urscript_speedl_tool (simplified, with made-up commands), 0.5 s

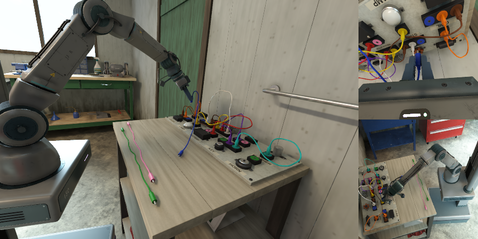R 70 158 865, 56 82 12, -16 -4 99, 12. Base. Camera 318, 2 31 95, 100 -7 0

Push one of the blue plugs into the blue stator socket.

speedl(in_tool([-0.051, 0.017, 0.024, 0.00, -0.08, -0.08]), a=5)
rq_move(254)
set_base([0.000, 0.000, 0.000])
